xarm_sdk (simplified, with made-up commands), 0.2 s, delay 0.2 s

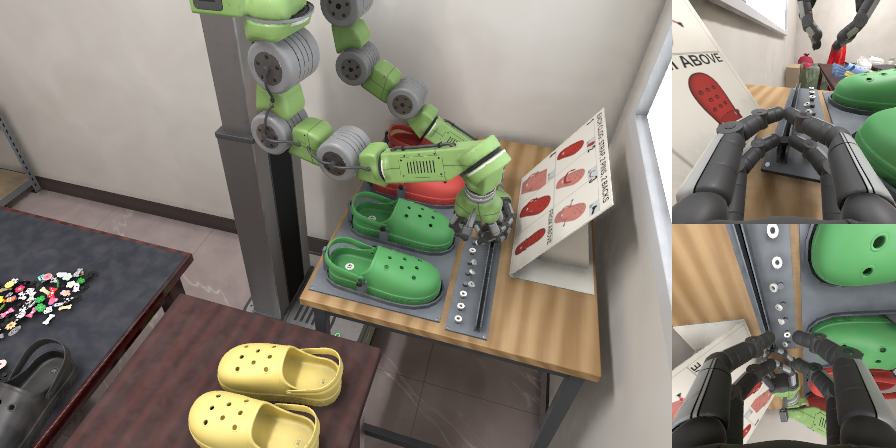R 523 -206 143, 4 30 -95, -100 9 -2, 18, tips 18 -17 146, 18 17 146, -18 18 147, -18 -18 147. L 569 -82 47, 18 -97 -14, -98 -19 0, 0, tips 18 6 146, 18 -7 146, -18 -12 147, -18 13 147. Base. Camera 533 -1081 898, -28 70 -66, 94 34 -3
right.set_servo_cartesian([523.0, -205.5, 142.8, -179.0, 17.5, -94.9])
right.set_gripper_position(123)
right.move_thumb(18.4, -17.0, 146.3)
right.move_index(18.4, 17.2, 146.2)
right.move_middle(-18.4, 17.8, 146.6)
right.move_ring(-18.4, -17.6, 146.5)
left.set_servo_cartesian([568.6, -82.2, 46.6, -179.3, -82.2, -80.0])
left.set_gripper_position(0)
left.move_thumb(18.4, 5.9, 145.9)
left.move_index(18.4, -7.1, 145.8)
left.move_middle(-18.4, -11.7, 146.8)
left.move_ring(-18.4, 12.9, 146.9)
base.move(0.0, 0.0, 0.0)

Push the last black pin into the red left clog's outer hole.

right.set_servo_cartesian([523.0, -205.5, 142.9, -179.0, 17.5, -94.9])
right.move_thumb(18.4, -17.1, 146.2)
right.move_index(18.4, 16.5, 146.4)
right.move_middle(-18.4, 18.5, 146.5)
left.set_servo_cartesian([568.8, -82.3, 66.4, -179.2, -82.2, -80.1])
left.move_thumb(18.4, 3.1, 144.8)
left.move_index(18.4, -3.9, 144.3)
left.move_middle(-18.4, -5.8, 144.8)
left.move_ring(-18.4, 6.1, 144.3)
base.move(0.1, 0.0, 0.0)
